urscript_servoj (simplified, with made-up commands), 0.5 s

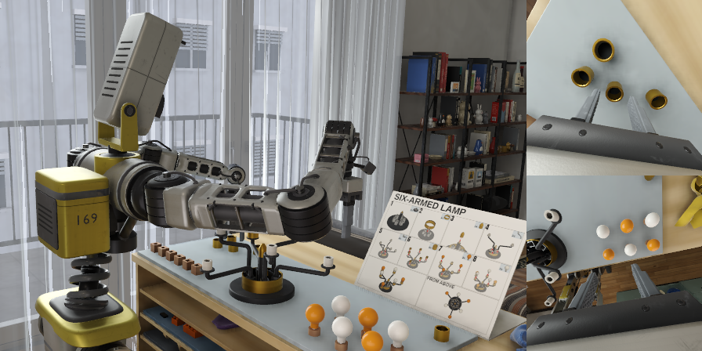R joints 97 70 -73 106 99 -112 36, 390 -350 267, 0 0 -100, 3 -100 0, 60. L joints 88 36 -103 62 -84 77 -121, 564 277 62, -1 0 -100, 55 -83 0, 50. Torso joints 443. Base. Camera -500 -1215 613, 61 77 -18, 79 -62 3
right: servoj([1.6922, 1.2300, -1.2788, 1.8473, 1.7268, -1.9489, 0.6272])
right: rq_move(115)
left: servoj([1.5384, 0.6223, -1.7962, 1.0736, -1.4716, 1.3481, -2.1124])
left: rq_move(140)
set_torso([0.443])
set_base([0.000, 0.000, 0.0000])

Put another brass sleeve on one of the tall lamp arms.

right: servoj([1.7004, 1.2258, -1.2748, 1.8424, 1.7317, -1.9594, 0.6288])
left: servoj([1.5062, 0.6021, -1.8508, 1.0488, -1.4577, 1.2701, -2.1100])
set_torso([0.439])
